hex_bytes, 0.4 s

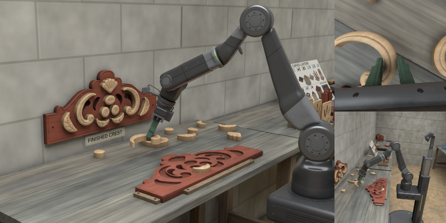R -61 445 1660, -42 91 4, 11 0 99, 26. Base. Camera 533, 0 21 98, 100 -1 0

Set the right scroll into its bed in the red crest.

44F7FE61B619804C0FFEE800800800
